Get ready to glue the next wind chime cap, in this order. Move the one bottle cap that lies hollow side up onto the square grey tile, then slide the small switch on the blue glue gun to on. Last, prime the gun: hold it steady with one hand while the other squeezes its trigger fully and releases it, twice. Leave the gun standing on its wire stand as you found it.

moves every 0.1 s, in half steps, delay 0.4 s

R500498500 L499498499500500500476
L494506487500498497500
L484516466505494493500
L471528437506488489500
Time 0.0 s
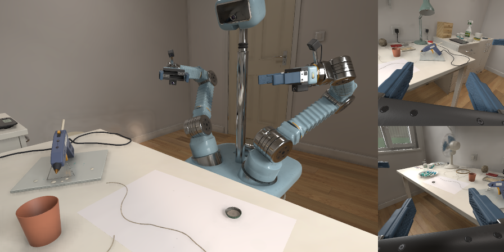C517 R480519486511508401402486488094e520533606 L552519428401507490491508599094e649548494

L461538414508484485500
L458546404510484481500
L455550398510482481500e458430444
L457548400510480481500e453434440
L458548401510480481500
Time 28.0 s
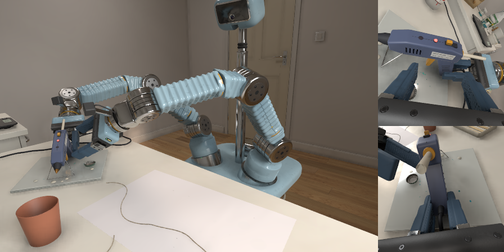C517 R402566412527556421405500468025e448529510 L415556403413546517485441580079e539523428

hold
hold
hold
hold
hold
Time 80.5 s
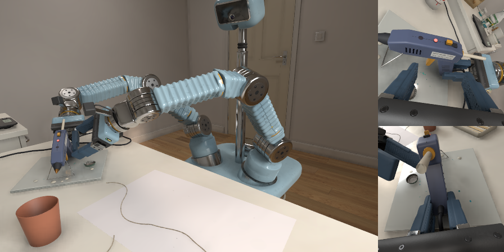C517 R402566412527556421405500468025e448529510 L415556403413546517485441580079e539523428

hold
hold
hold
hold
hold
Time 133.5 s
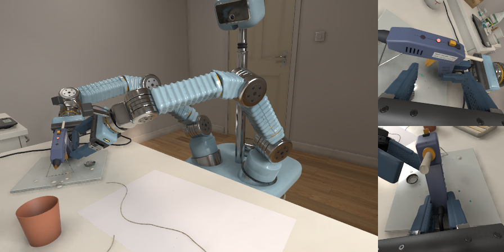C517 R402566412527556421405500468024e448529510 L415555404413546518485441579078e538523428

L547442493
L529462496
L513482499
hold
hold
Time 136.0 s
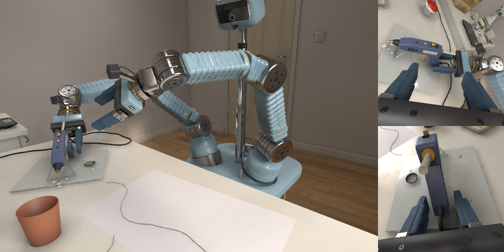C517 R402566412526560424405501468052e449529508 L433535400413546518485441579078e553514432

R515436575
R520440568
R517456552
R510476529
hold
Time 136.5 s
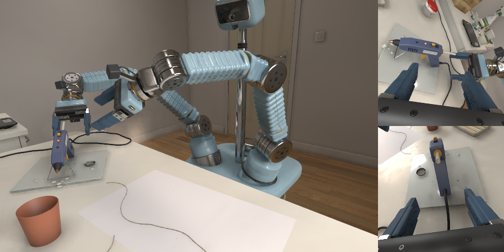C517 R401555427525560424405500469080e450524517 L433535400413546518485441579078e553514432

hold
hold
hold
hold
hold
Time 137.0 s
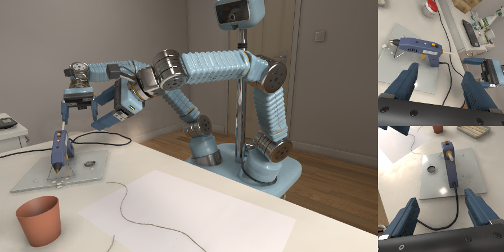C517 R403547436526560424405501468080e455518525 L433535400413546518485441579078e553514432

hold
hold
hold
hold
hold
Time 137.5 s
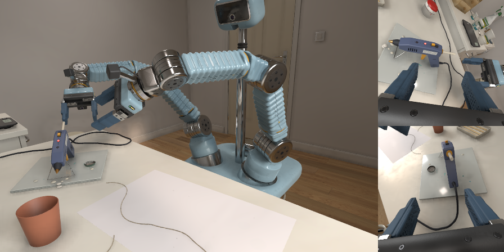C517 R403547436526560424405501468080e455518525 L433535400413546518485441579078e553514432

hold
hold
hold
hold
hold
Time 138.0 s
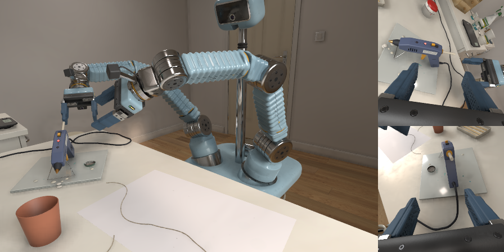C517 R403547436526560424405501468080e455518525 L433535400413546518485441579078e553514432

hold
hold
hold
hold
hold
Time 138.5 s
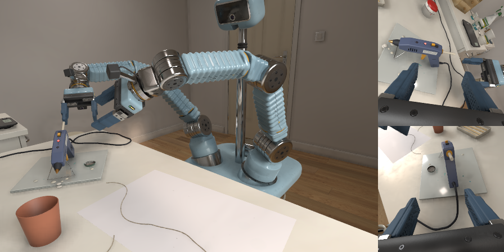C517 R403547436526560424405501468080e455518525 L433535400413546518485441579078e553514432

done
